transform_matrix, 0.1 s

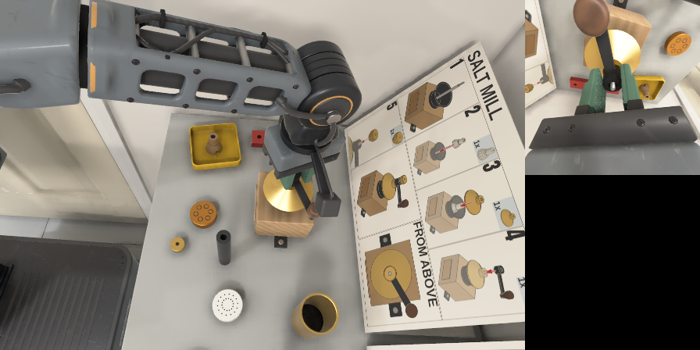R 669 159 918, 0 0 -100, -90 -43 0, 23. Camera 596 -111 1380, 5 49 -87, 100 5 8
matrix: 0.433 -0.902 0.001 0.669 -0.902 -0.433 -0.005 0.159 0.005 0.001 -1.000 0.918; gripper: 0.023

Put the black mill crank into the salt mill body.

matrix: 0.433 -0.902 0.002 0.669 -0.902 -0.433 -0.005 0.159 0.005 0.000 -1.000 0.910; gripper: 0.000
